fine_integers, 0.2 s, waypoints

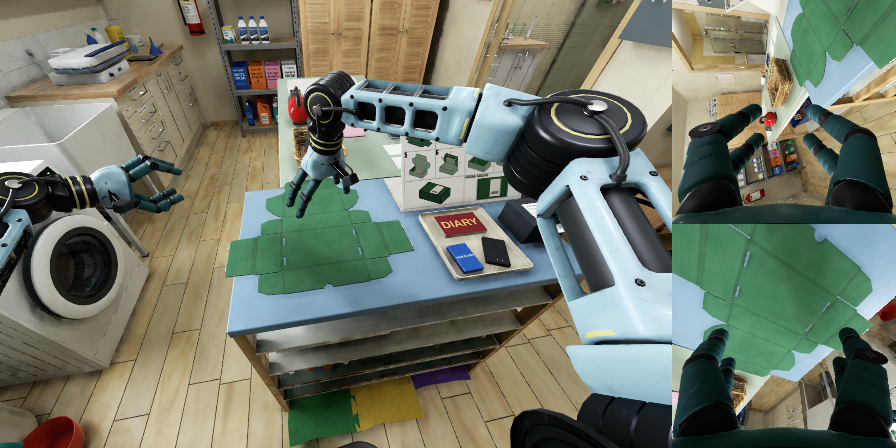R 584 -101 1063, 19 8 -98, -42 91 0, 112, tips 19 -66 131, 19 66 131, -19 66 131, -19 -66 131. L 686 216 1086, 54 -77 -34, -20 28 -94, 46, tips 19 31 131, 19 -31 131, -19 -31 131, -19 31 131. Base. Camera 134 -20 1414, 69 -18 -70, -25 -97 0
58364,-10071,106337,-6345,28689,626,11170,1858,-6588,13114,1857,6571,13121,-1857,6573,13120,-1857,-6574,13119,68576,21621,108597,-6958,22198,-15555,4567,1858,3114,13094,1857,-3073,13095,-1857,-3070,13095,-1857,3075,13095,0,0,0

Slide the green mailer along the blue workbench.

58377,-10108,103692,-6343,28695,620,11170,1858,-6583,13116,1857,6567,13123,-1857,6567,13123,-1857,-6567,13123,68607,21582,105978,-6948,22192,-15551,4588,1858,3034,13099,1857,-3073,13103,-1857,-3071,13103,-1857,3074,13103,3,-2,-1
